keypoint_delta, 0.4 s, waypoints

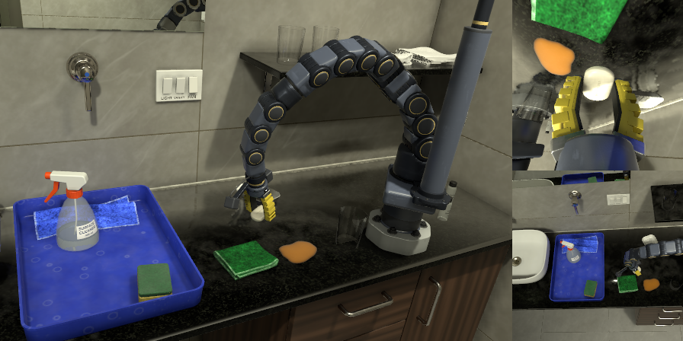R 62 540 947, 20 95 24, -77 0 64, 34. Camera 1462, 4 42 91, 100 -10 0

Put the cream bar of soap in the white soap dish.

R493525631522465576518465554
